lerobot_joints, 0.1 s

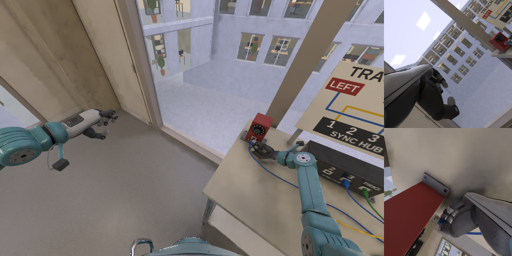R joints 15 15 19 74 64 -66 105, 548 -312 50, 76 65 8, 7 5 -100, 9, tips 16 33 125, 25 57 126, 7 57 126. L joints -6 81 -4 125 56 -13 13, 467 291 253, 52 -24 -82, -66 50 -56, 16, tips 17 -25 107, 17 -68 108, 6 -43 74. Torso joints 398. Base. Head 0 46. Camera 121 0 605, 69 0 -72, 0 -100 0
{"right_j1.pos": 15.1, "right_j2.pos": 14.5, "right_j3.pos": 18.8, "right_j4.pos": 73.9, "right_j5.pos": 64.5, "right_j6.pos": -66.4, "right_j7.pos": 105.0, "right_grip.pos": 9, "right_thumb_x.pos": 16.0, "right_thumb_y.pos": 33.3, "right_thumb_z.pos": 124.6, "right_index_x.pos": 25.0, "right_index_y.pos": 56.9, "right_index_z.pos": 126.0, "right_middle_x.pos": 7.2, "right_middle_y.pos": 57.0, "right_middle_z.pos": 125.9, "left_j1.pos": -6.1, "left_j2.pos": 80.9, "left_j3.pos": -4.1, "left_j4.pos": 124.7, "left_j5.pos": 56.5, "left_j6.pos": -12.7, "left_j7.pos": 12.8, "left_grip.pos": 17, "left_thumb_x.pos": 17.0, "left_thumb_y.pos": -25.0, "left_thumb_z.pos": 106.6, "left_index_x.pos": 17.4, "left_index_y.pos": -68.4, "left_index_z.pos": 107.5, "left_middle_x.pos": 6.5, "left_middle_y.pos": -43.5, "left_middle_z.pos": 74.4, "t1.pos": 397.7, "forward.pos": 0.0, "left.pos": 0.0, "turn_left.pos": 0.0, "pan.pos": 0.1, "tilt.pos": 46.0}

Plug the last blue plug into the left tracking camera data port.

{"right_j1.pos": 15.9, "right_j2.pos": 14.9, "right_j3.pos": 18.8, "right_j4.pos": 72.5, "right_j5.pos": 64.6, "right_j6.pos": -66.3, "right_j7.pos": 104.6, "right_grip.pos": 0, "right_thumb_x.pos": 17.5, "right_thumb_y.pos": 51.4, "right_thumb_z.pos": 118.5, "right_index_x.pos": 22.8, "right_index_y.pos": 47.9, "right_index_z.pos": 122.8, "right_middle_x.pos": 5.9, "right_middle_y.pos": 47.1, "right_middle_z.pos": 121.5, "left_j1.pos": -5.8, "left_j2.pos": 80.8, "left_j3.pos": -4.4, "left_j4.pos": 124.7, "left_j5.pos": 56.5, "left_j6.pos": -12.8, "left_j7.pos": 12.7, "left_grip.pos": 17, "left_thumb_x.pos": 17.0, "left_thumb_y.pos": -25.2, "left_thumb_z.pos": 106.6, "left_index_x.pos": 17.4, "left_index_y.pos": -68.4, "left_index_z.pos": 107.5, "left_middle_x.pos": 6.5, "left_middle_y.pos": -43.6, "left_middle_z.pos": 73.7, "t1.pos": 397.6, "forward.pos": 0.0, "left.pos": 0.0, "turn_left.pos": 0.0, "pan.pos": 0.1, "tilt.pos": 46.0}
